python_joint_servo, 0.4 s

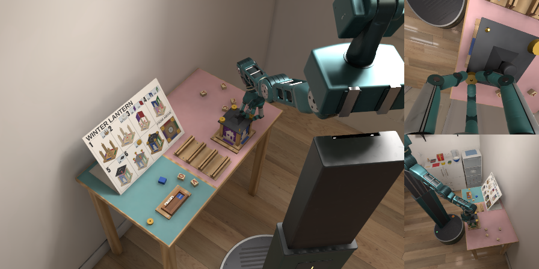R joints -13 45 29 -13 -111 -20, 517 78 139, 1 1 -100, 84 54 1, 19, tips 0 -18 151, 15 9 150, -15 9 151. Torso joints 840. Base. Camera -639 432 1469, 62 -7 -78, -10 -99 1
arm.servo_j([-0.230, 0.782, 0.506, -0.230, -1.934, -0.350])
arm.gripper.move(0.019)
arm.move_thumb(0.000, -0.018, 0.151)
arm.move_index(0.015, 0.009, 0.150)
arm.move_middle(-0.015, 0.009, 0.151)
torso.move(0.840)
base.move(0.000, 0.000, 0.000)

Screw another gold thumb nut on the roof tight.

arm.servo_j([-0.104, 0.745, 0.584, 0.316, -1.944, 0.476])
arm.gripper.move(0.004)
arm.move_thumb(0.000, 0.001, 0.142)
arm.move_index(-0.005, -0.003, 0.138)
arm.move_middle(0.007, -0.005, 0.136)
